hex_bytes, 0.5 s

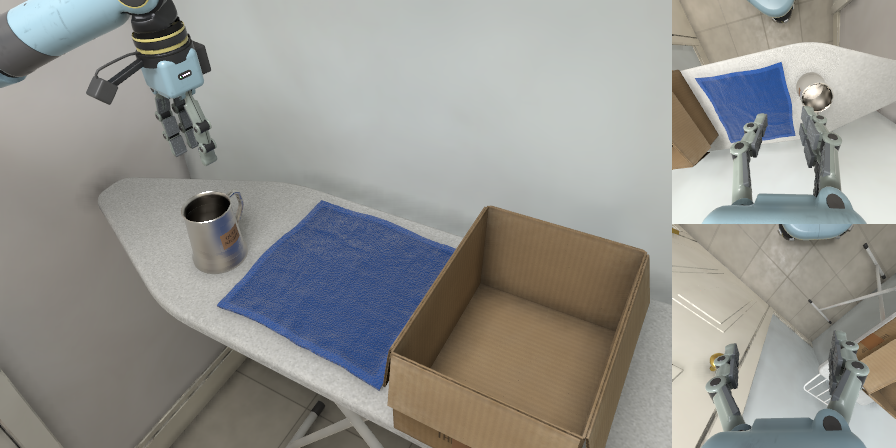R 46 468 35, 0 100 0, -22 0 98, 104. L -229 420 663, 3 100 -2, -69 4 72, 44. Camera 1568, -6 65 76, 100 9 0

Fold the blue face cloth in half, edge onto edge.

8008008008008008000008B86D494E833807550935
